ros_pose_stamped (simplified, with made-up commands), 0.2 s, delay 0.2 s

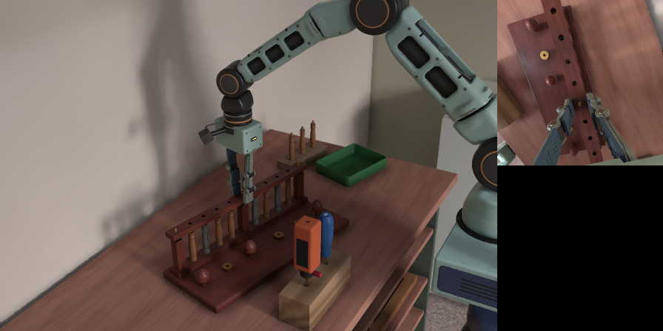R 590 40 144, 0 0 -100, 97 -24 0, 28. Base. Camera -139 1143 938, 47 -74 -48, -85 -52 -4
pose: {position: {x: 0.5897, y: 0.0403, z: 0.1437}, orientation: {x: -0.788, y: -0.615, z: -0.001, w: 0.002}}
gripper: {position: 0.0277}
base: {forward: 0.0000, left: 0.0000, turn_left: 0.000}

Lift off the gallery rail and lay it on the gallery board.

pose: {position: {x: 0.5896, y: 0.0403, z: 0.1490}, orientation: {x: -0.788, y: -0.616, z: 0.000, w: 0.000}}
gripper: {position: 0.0171}
base: {forward: -0.0001, left: -0.0001, turn_left: 0.000}
